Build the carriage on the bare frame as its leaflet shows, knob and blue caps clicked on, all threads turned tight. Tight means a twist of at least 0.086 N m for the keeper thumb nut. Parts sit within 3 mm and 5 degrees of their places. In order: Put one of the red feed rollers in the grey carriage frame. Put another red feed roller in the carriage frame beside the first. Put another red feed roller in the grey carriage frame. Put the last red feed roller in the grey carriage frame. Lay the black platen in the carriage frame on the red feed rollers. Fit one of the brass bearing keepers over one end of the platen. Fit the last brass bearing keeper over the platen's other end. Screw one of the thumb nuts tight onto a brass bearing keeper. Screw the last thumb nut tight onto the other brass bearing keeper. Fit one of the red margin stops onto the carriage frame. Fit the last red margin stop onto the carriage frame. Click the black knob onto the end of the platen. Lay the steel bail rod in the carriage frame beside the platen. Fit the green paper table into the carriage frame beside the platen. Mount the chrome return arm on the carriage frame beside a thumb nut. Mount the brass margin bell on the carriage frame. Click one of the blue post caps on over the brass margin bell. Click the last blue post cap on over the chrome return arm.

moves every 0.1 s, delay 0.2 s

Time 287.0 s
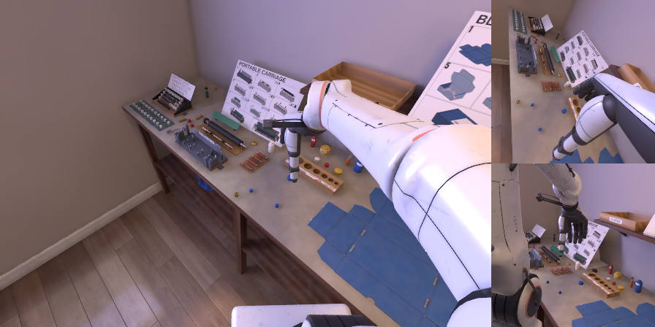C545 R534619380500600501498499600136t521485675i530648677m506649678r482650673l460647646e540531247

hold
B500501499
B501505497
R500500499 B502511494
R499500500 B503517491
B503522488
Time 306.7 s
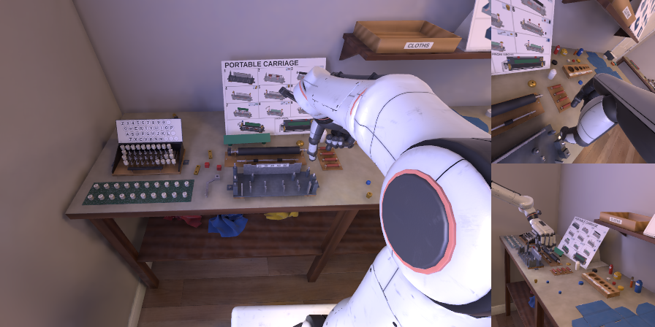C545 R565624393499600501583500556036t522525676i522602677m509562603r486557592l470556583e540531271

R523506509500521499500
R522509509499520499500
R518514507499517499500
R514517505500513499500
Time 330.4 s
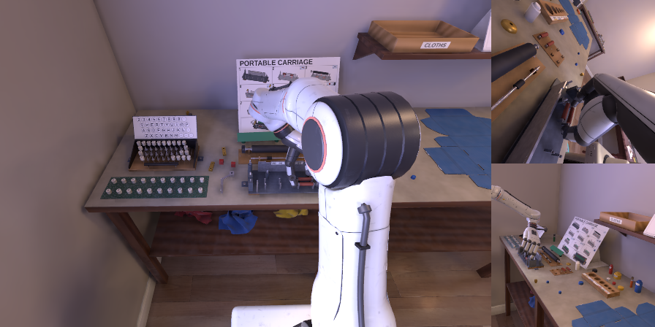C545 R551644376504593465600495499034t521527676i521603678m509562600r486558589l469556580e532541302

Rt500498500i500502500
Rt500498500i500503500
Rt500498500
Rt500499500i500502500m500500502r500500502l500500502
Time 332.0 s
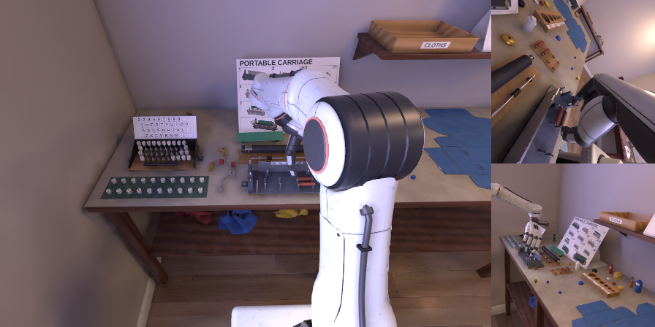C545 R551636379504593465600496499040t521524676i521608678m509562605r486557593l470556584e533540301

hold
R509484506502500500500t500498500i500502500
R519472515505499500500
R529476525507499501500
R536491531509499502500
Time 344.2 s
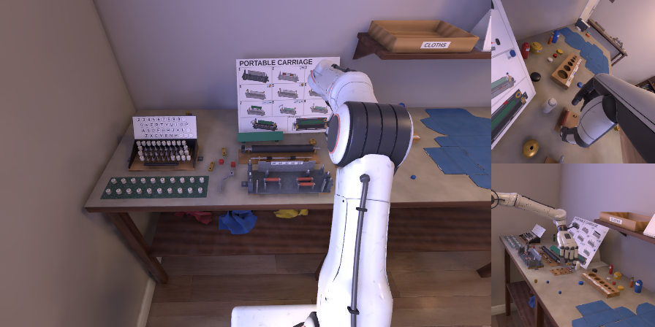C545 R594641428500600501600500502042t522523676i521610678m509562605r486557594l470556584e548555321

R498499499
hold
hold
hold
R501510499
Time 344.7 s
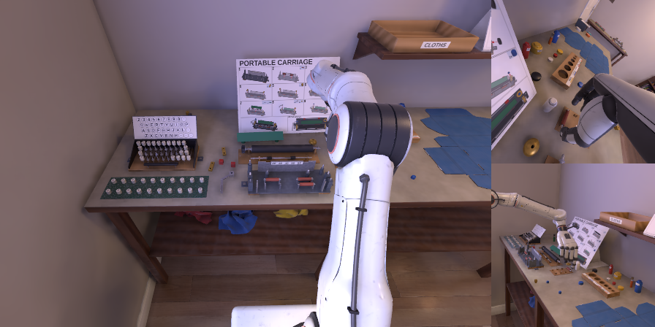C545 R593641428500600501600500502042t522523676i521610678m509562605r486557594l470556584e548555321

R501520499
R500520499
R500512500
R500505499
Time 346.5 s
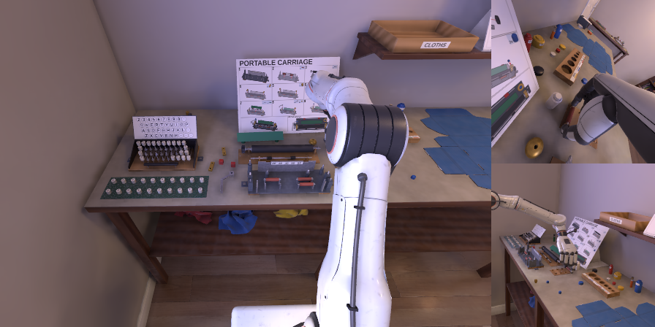C545 R594649428500600501600500502034t522529677i521606678m509562603r486557592l470556583e548556323

hold
R500492499
R500482499
R500467499
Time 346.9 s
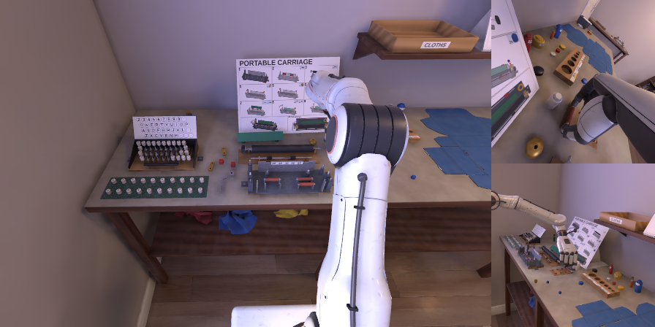C545 R594649428500600501600500502034t521529677i521605678m509562601r486558590l469556581e548556323

R498458497
R488457490498500500500
R476467482496500500500
R466481476494500500500
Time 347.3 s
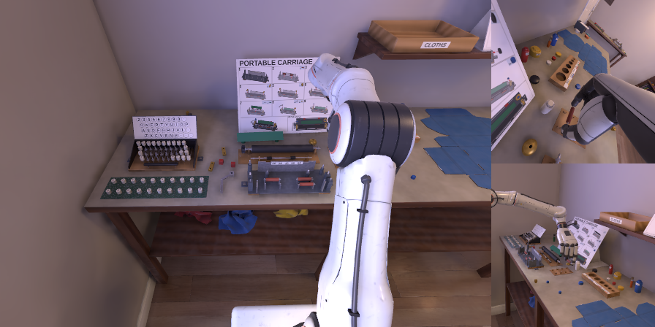C545 R593634427500600501600500502033t521529677i521605678m509562601r486558590l469556581e548554320

R459494470493500500500
R456501468492500500500
R456500467492500500500
R457500467492500500500
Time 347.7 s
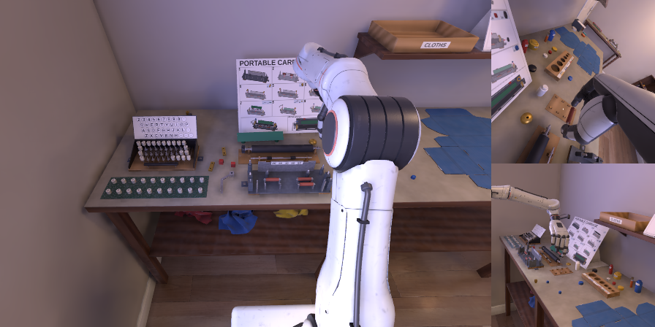C545 R578627416500600493600500503034t521529677i521605678m509562601r486558590l469556581e542548313

R456501467492500500500
R455501467492500501500
R456501468492500501500
R457501468491500501500
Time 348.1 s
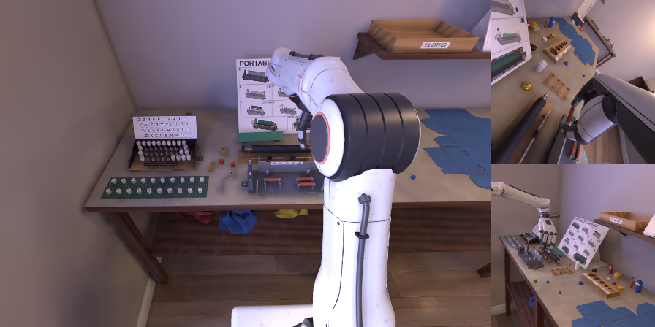C545 R558628402501599484600500503034t521529677i521605678m509562601r486558590l469556581e536543306

R456501467491501501500
R456501467492501501500
R458503468492500501500
R464510472493500501500
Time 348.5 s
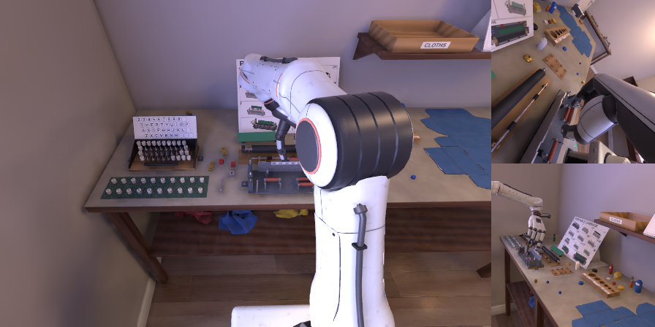C545 R539628387500596473600500502034t521529677i521605678m509562601r486558590l469556581e531541302

R470519477494500501500
R482528485
R492530493497500501500
R499520497
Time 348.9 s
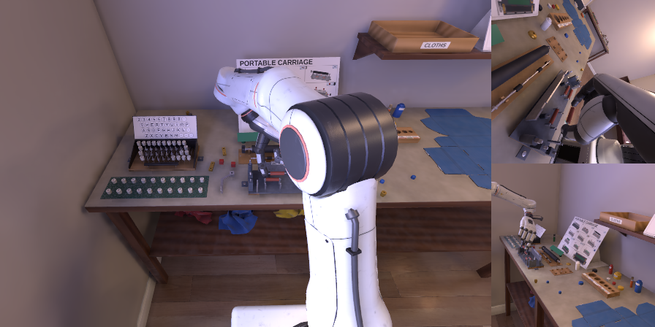C545 R525634376500594465600501503034t521529677i521605678m509562601r486558590l469556581e526541300

hold
R501499499
hold
hold
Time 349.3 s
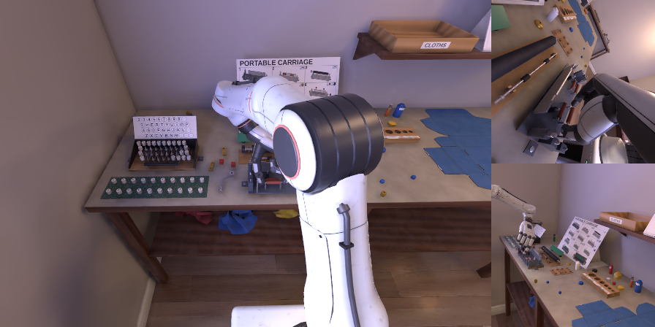C545 R523641375500593463600501502033t521529677i521605678m509562601r486558590l469556581e524542303

hold
R502499499
hold
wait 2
R501500499500500506500
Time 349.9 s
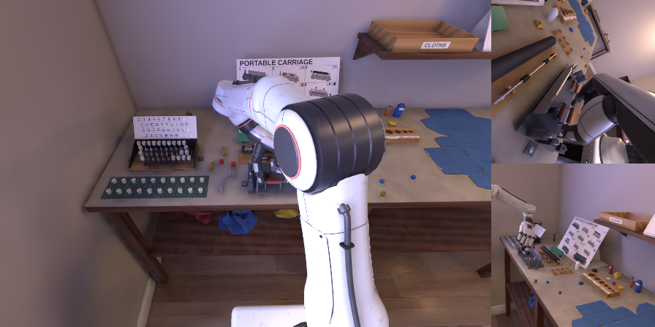C545 R524641375500593463600501502034t521529677i521605678m509562601r486558590l469556581e525542303

R502502499500500512500
R503502499501500511500
R502502499501500506500
R503502499
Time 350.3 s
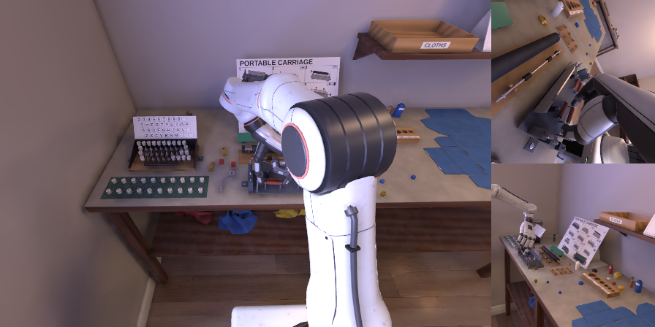C545 R524641375490592463599512502033t521529677i521605678m509562601r486558590l469556581e527541301

R504500499
R502500499500500496500
R500501499500500492500
R498503500500500490500m500500499r500500499l501500499
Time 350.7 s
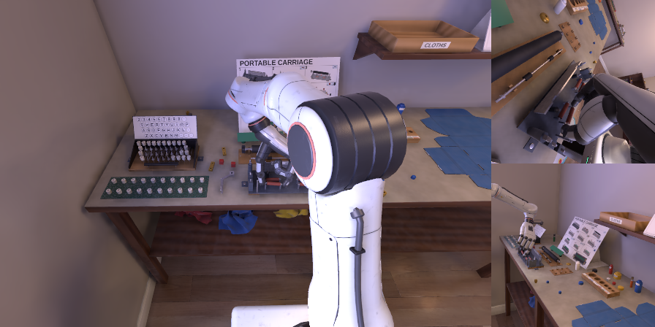C545 R524642375487592464599515502034t521528677i521605678m509562601r486558590l469556581e528540300

R498503499500500491500
R499502499500500494500
hold
hold
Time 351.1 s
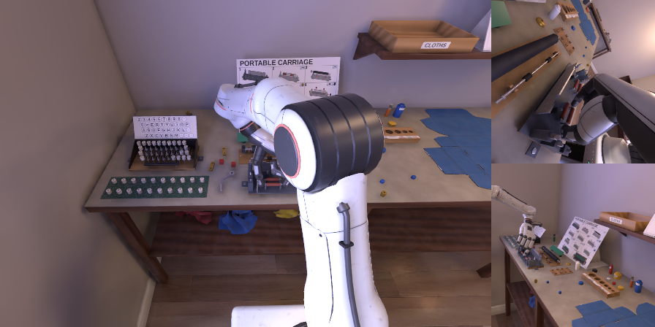C545 R524644375500593464600501502034t521528677i521605678m509562600r486558589l470556580e525543303

hold
R502500499t500502500i500499500
Rt499500500i500499500
R501500499t500499500i500501500
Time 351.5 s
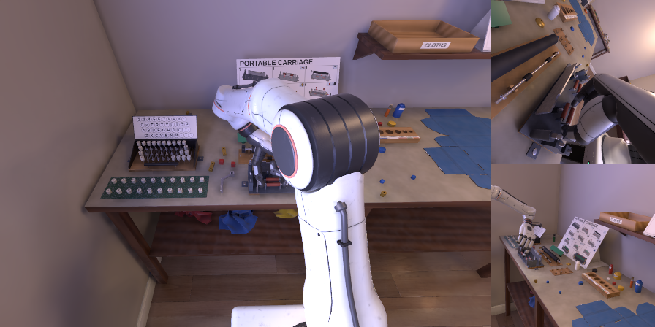C545 R524644375500593464600500502034t521528677i521604678m509562600r486558589l470556580e524543304

R501499499t500499500i500502500
R501491501t500498500i500503500
R501482504t500497500i500504500
R500478506t500497500
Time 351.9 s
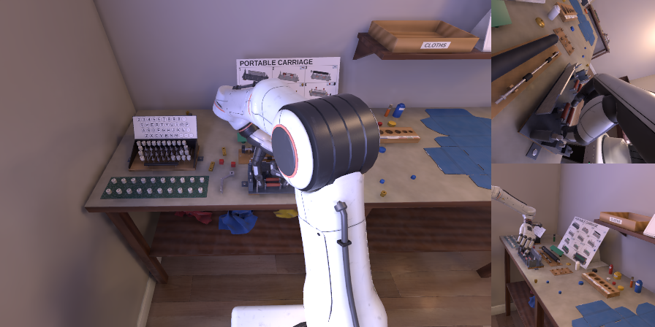C545 R524644375500593463600500502037t521526677i521606678m509562600r486558589l470556580e524543304

R501481505t500498500m500500502r500500502l500500502
R501488503t500500499m500500504r500500503
Rm500500504l500500503
Rm500500503r500500503
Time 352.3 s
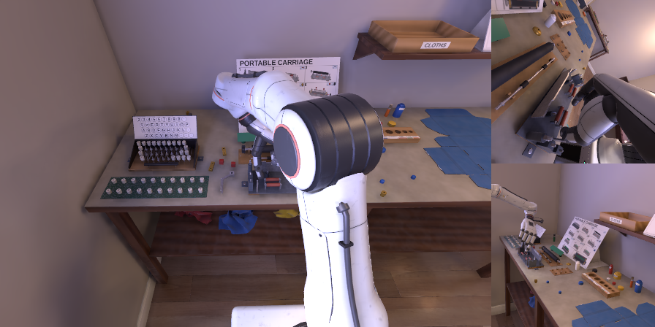C545 R524635378500593464600501502041t521523677i521609678m509562601r486558590l470556581e525543303

Rl500500502
R501497500501498500500t500503500i500496500m500500501
R502486509503489501500t500509501i500494500
R504476518505479501500t500505501i500494500
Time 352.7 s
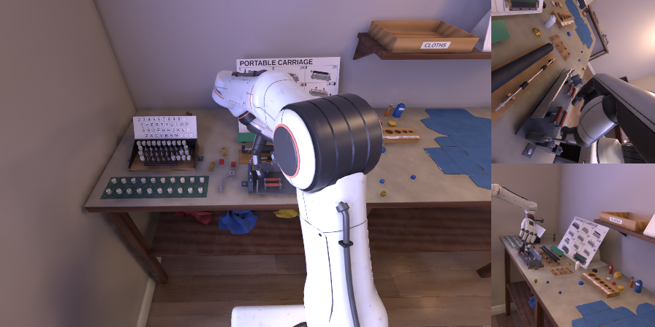C545 R524635378501593464600500503040t521524676i521608678m509562605r486558593l469556584e525542303

R507481525507471501500t500505500i500494500
R508492529509466503500i500498499
R508497531509464504500t500504499i500497499m500500498r499500498l501500499
R509497531509463505500t500502500i500497500m500500501r499500500l501500501
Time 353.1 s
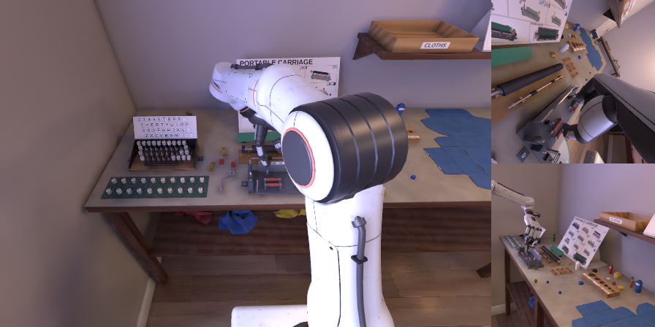C545 R527628390511596474590501543029t521532677i522601678m509562605r486558593l469556584e527538294

R509497530509464507500i500499500m499500500l501500500
R509498529508466508500t500501500i500499500m500500498r500500499l500500499
R510498528507468508500m500500501r500500501l500500501
R509499526506470508500t501502500i500498500m501500500r500500499l501500500
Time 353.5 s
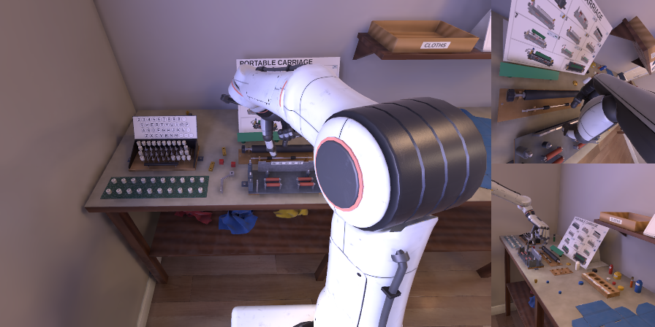C545 R530628403513599489560502580026t521534677i522600678m509562605r486558593l470556584e532534286

R509500524505473507500m500500499r500500498l501500499
R508501521504477506500t500501500m500500497r500500497l500500497
R508504518504481506500t499499500i499500500m499500502r500500502l500500501
R507513515503485505500
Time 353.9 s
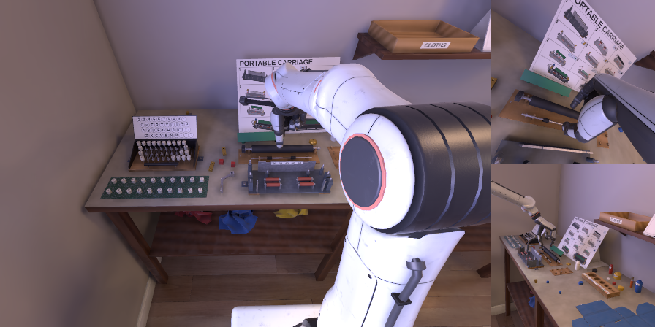C545 R533628414506600497521501598023t522536677i522598678m509562603r486557592l470556583e537533284

R506521512502488504500t500499500
R504517507502493503500
hold
R501499499501500501500
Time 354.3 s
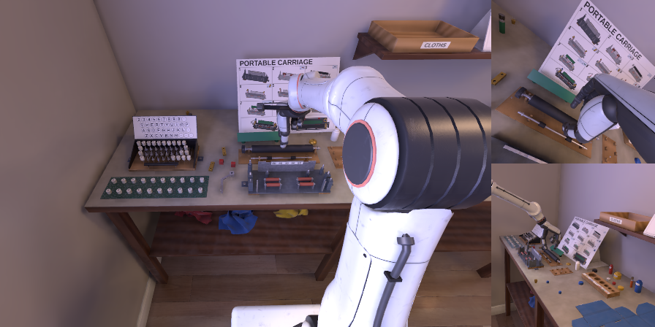C545 R535635421501600500499500600024t521535677i521599678m509561605r486557594l470556585e540535290

hold
hold
hold
hold
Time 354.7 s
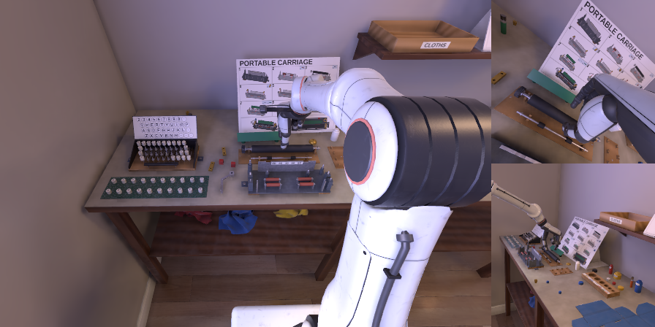C545 R535635421500600501498499600024t521535677i521599678m509561605r486557594l470556585e540535291

R499499499
R499499498
R499499498
hold
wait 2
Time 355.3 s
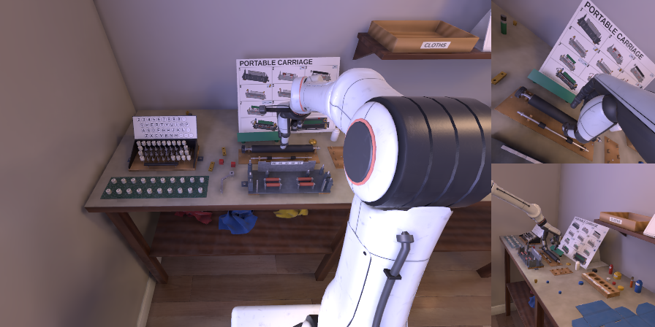C545 R535635421500600501498499600024t521535677i521599678m509561605r486557594l470556585e540535291

R501508499
R501517500
R501520500
R500517499500500500500
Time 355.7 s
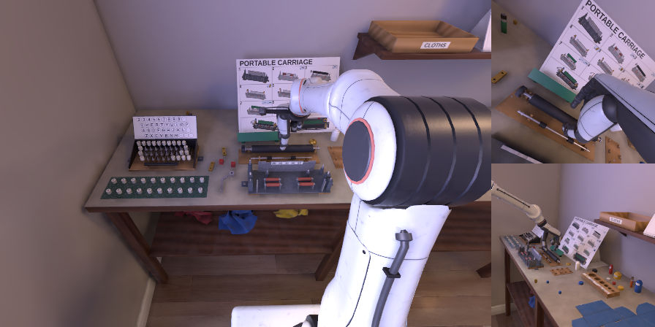C545 R535638421500600501498499600024t521535677i521599678m509561605r486557594l470556585e540536291

R500512499
R500508499
hold
hold
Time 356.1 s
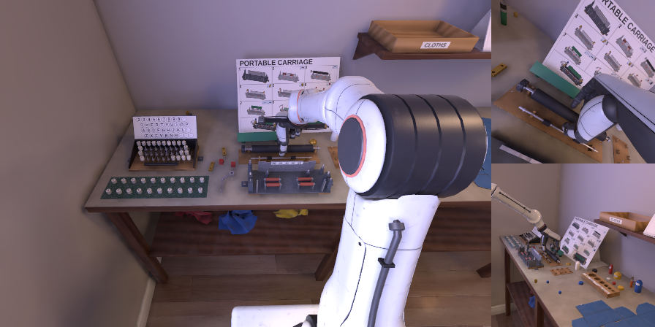C545 R535645421500600501498499600024t521535677i521599678m509561605r486557594l470556585e540537295

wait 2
Rt500504500i500496500
hold
Rt500504500i500496500
Rt500504500i500496500
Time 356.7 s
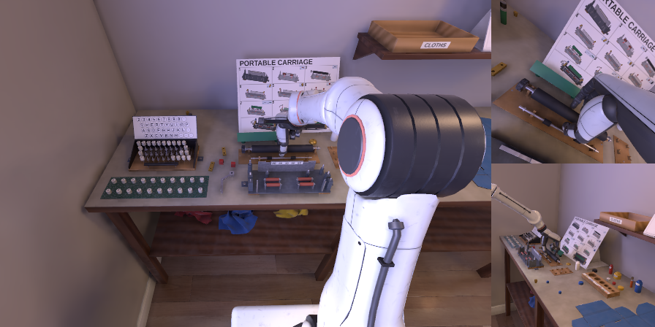C545 R535646421500600501498499600023t521535676i521598678m509561605r486557594l470556585e540537295

Ri500496500
Rt500504500i500495500
Rt500504500i500495500
Rt500499500i500495500
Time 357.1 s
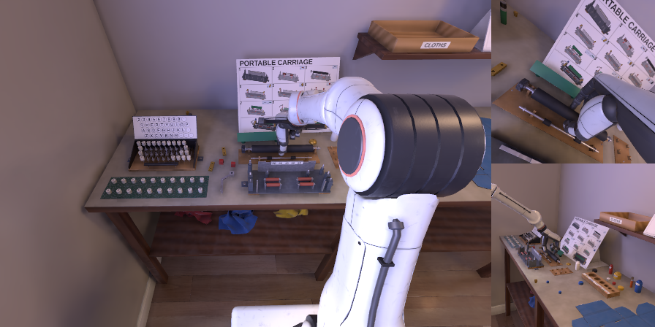C545 R535646421500600501498499600016t522541676i522594678m509561605r486557594l470556585e540537295

Rt499500500i500499500
Rt500507498i500493498m500500498r500500498l501500499
Rt501515497i502487496m500499495r500500496l501500496
Rt502519495i503482494r500500496
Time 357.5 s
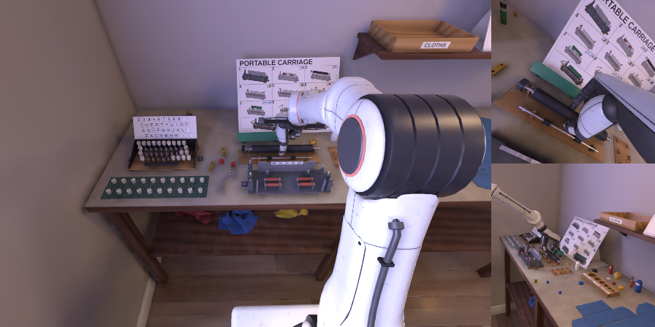C545 R535646421500600501498499600014t521541677i522590679m509562606r486557594l470556585e540537295

Rm500500495r500500496l501501496
Rt501518495i502482495m500500495r500500496l501501496
Rr500501496
Rm500500496r500501496l500501497
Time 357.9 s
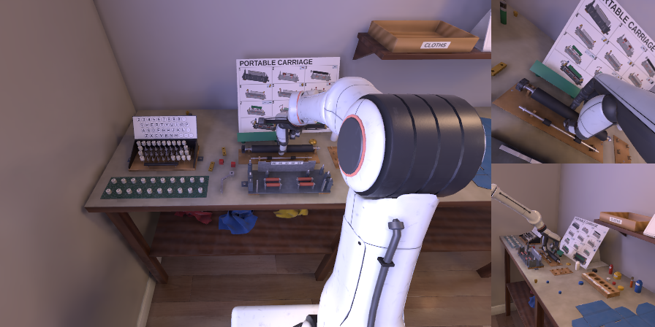C545 R535646421500600501498499600010t522544676i523589678m509561600r486557589l470556580e540537295

Ri503482494m500500496r500501496l500501497
hold
R501499499m500500496r500501496l500501497
hold
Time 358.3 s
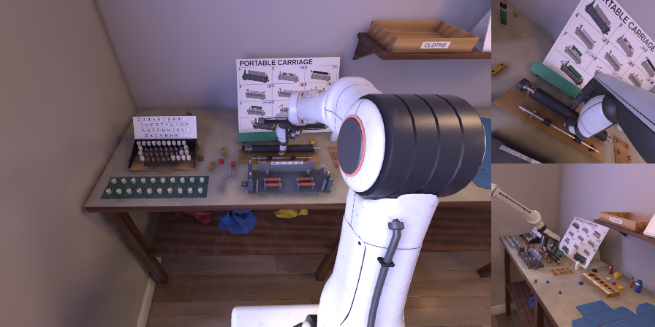C545 R535646421500600501498499600010t521544676i522588678m509562595r486558584l470558576e540537295

R501499499m500501497r499501497l500501498
hold
Rm500502498r499502499
hold
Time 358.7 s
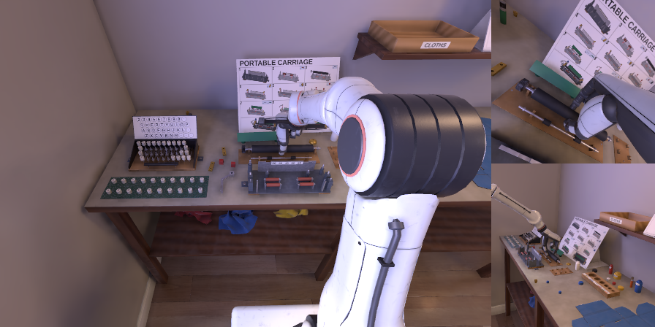C545 R535646421500600501498499600011t521544677i522588678m509562590r486559580l469559573e540537295

R500498499
R500492499
R500484499
R501470499
R501460497
R501459486
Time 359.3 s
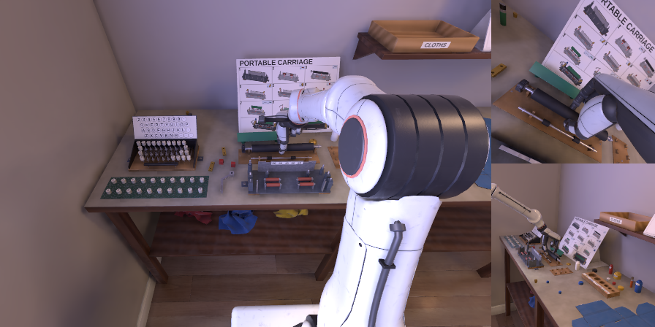C545 R535642421500600501498499600011t521544677i522588678m509564589r485560580l469559573e540536292

R501468472
R501482460
R501493452
R501499450
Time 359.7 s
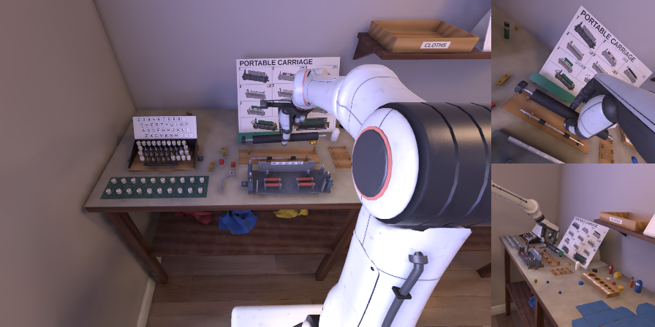C545 R535628415500600501498499600011t521544677i522588678m509564589r485560580l469559573e540533283

R502500450t503519494r500501499
R502501451
R501504453
R501512464
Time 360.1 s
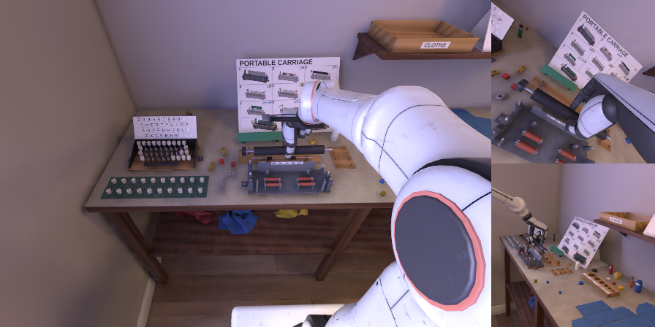C545 R536626394500600502498498600011t521544676i522588678m509564589r485561580l469559573e540530262

R501519476
R501515489
hold
hold
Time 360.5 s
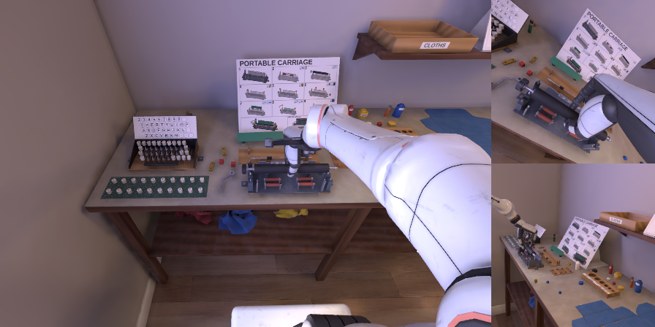C545 R536631379500600502498498600011t522544676i522588678m509564589r486561580l469559573e540531249

hold
hold
hold
hold
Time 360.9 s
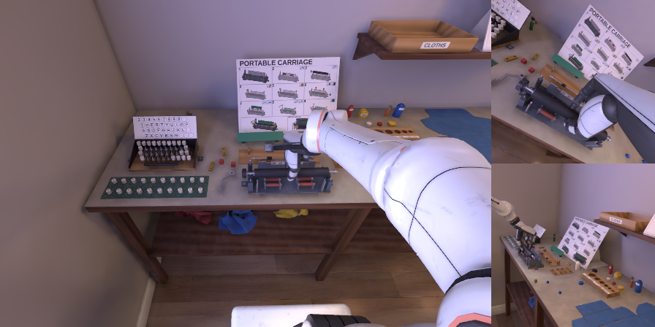C545 R536633378500600501498499600011t522544676i522588678m509564589r486561580l469559573e540531249

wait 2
R501504499500500498500
R501508499500500497500
R500509499500500498500
R500506499500500498500
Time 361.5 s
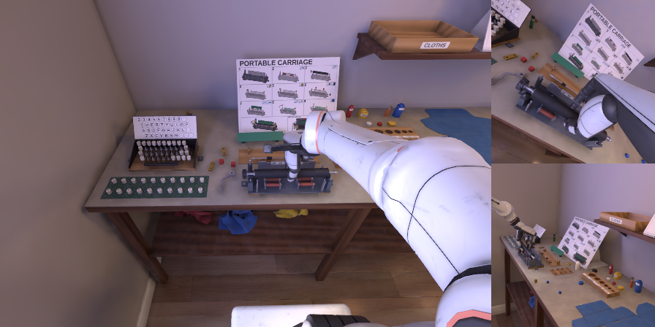C545 R536634378502600501498499600011t522544676i522588678m509564589r486561580l469559573e540531249

R498503500
R497501500
R499501499500500501500
R501502499500500503500
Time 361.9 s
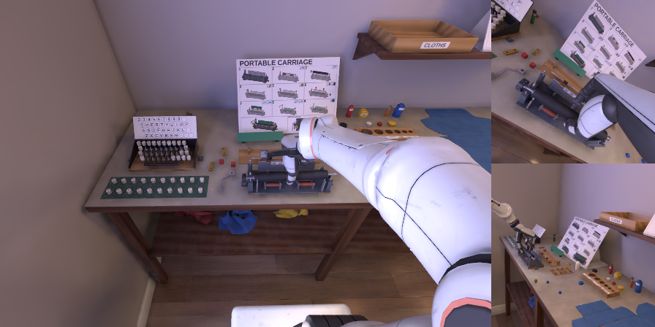C545 R536637378504600501498499600011t522544676i522588678m509564589r486561580l469559573e540531251

R502503500500500503500
R502504500501501503500
hold
hold
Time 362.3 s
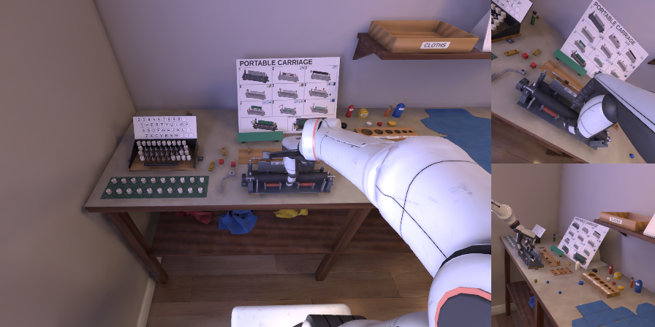C545 R536639378500600501499499600011t522543676i523588678m509564589r486561580l469559573e540530251

hold
Rt501514496i501487496
Rt500505499i500496499
Rt500499500i500501500
hold
R500499500499499500500t500498500i500502500
R500497499t500498500i500502500
R500487499500500500500t500495500i500506500m500499502r500499502l500499502
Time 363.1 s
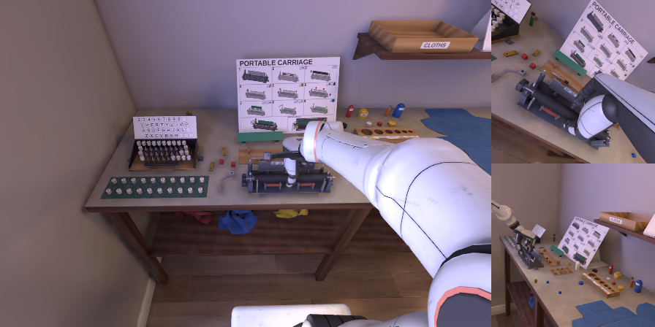C545 R536639378500600501499499600015t521541677i522590678m509564589r486561580l469559573e540530251

R501479499t500494500i499507500m500500503l500500504
R501484500m500498510r500497508l500499505
R500494500m500500508r500498506l502496506
Rm500500504r500499504l502497505
